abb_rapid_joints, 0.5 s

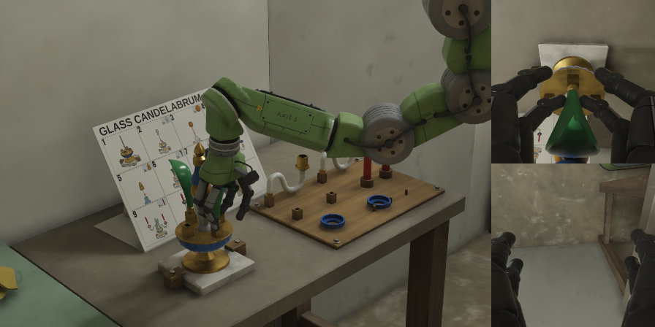R joints 36 -21 70 66 66 -155 -57, 389 -424 975, 0 0 -100, 6 100 0, 126, tips 18 -74 147, 18 74 147, -18 74 147, -18 -74 147. L joints 43 -13 61 60 53 -131 -84, 414 477 934, 11 0 -99, 1 100 0, 47, tips 19 31 147, 18 -32 147, -18 -15 144, -18 15 144. Torso joints 782. Base. Camera -709 1431 1692, 68 -62 -40, -68 -73 -3
T_ROB_R: MoveAbsJ [36.4,-20.7,70.1,65.9,66.3,-155.1,-56.9], vmax, fine, tool0;
T_ROB_R: g_MoveTo 126.1;
T_ROB_R: Set_thumb [18.4,-73.8,146.7];
T_ROB_R: Set_index [18.4,73.7,146.7];
T_ROB_R: Set_middle [-18.4,73.7,146.7];
T_ROB_R: Set_ring [-18.4,-73.7,146.7];
T_ROB_L: MoveAbsJ [42.7,-12.7,61.3,60.2,52.5,-131.1,-84.0], vmax, fine, tool0;
T_ROB_L: g_MoveTo 47.1;
T_ROB_L: Set_thumb [18.6,31.4,146.9];
T_ROB_L: Set_index [18.4,-31.7,147.1];
T_ROB_L: Set_middle [-18.4,-14.6,143.8];
T_ROB_L: Set_ring [-18.4,14.7,143.7];
Set_torso [782.1];
Set_base [0.0,0.0,0.0];

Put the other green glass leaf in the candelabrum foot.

T_ROB_R: Set_index [18.4,73.6,146.7];
T_ROB_R: Set_middle [-18.4,73.6,146.7];
T_ROB_R: Set_ring [-18.4,-73.6,146.7];
T_ROB_L: MoveAbsJ [43.0,-13.4,62.2,60.5,53.1,-132.0,-83.7], vmax, fine, tool0;
T_ROB_L: g_MoveTo 48.3;
T_ROB_L: Set_thumb [18.6,31.6,146.8];
T_ROB_L: Set_index [18.4,-32.0,147.1];
T_ROB_L: Set_middle [-18.4,-21.3,144.9];
T_ROB_L: Set_ring [-18.4,21.4,144.7];
Set_base [0.0,0.1,0.0];
